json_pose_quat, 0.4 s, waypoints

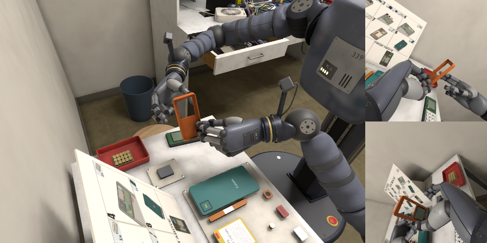R 582 -52 940, -12 99 -1, 95 11 -31, 72, tips 15 4 124, 24 90 126, 6 90 125, -9 40 66, -21 39 59. L 537 13 925, 49 -81 -34, -87 -48 -10, 0, tips 16 -41 123, 23 -55 125, 7 -54 124, -10 -43 56, -22 -42 51. Base. Camera 732 374 1328, -26 -67 -69, -93 35 1
{"right": {"position": [0.582, -0.052, 0.940], "rotation": [0.591, -0.550, -0.452, -0.380], "gripper": 0.072, "thumb": [0.015, 0.004, 0.124], "index": [0.024, 0.090, 0.126], "middle": [0.006, 0.090, 0.125], "ring": [-0.009, 0.040, 0.066], "little": [-0.021, 0.039, 0.059]}, "left": {"position": [0.537, 0.013, 0.925], "rotation": [0.256, 0.691, -0.438, 0.515], "gripper": 0.000, "thumb": [0.016, -0.041, 0.123], "index": [0.023, -0.055, 0.125], "middle": [0.007, -0.054, 0.124], "ring": [-0.010, -0.043, 0.056], "little": [-0.022, -0.042, 0.051]}, "base": [0.000, 0.000, 0.000]}

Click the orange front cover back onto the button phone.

{"right": {"position": [0.580, -0.040, 0.941], "rotation": [0.608, -0.535, -0.438, -0.390], "thumb": [0.015, 0.003, 0.125], "index": [0.024, 0.090, 0.125], "middle": [0.007, 0.090, 0.125], "ring": [-0.010, 0.040, 0.067], "little": [-0.021, 0.038, 0.059]}, "left": {"position": [0.536, 0.000, 0.926], "rotation": [0.270, 0.737, -0.292, 0.546], "thumb": [0.016, -0.050, 0.120], "index": [0.022, -0.049, 0.123], "middle": [0.006, -0.051, 0.123]}}
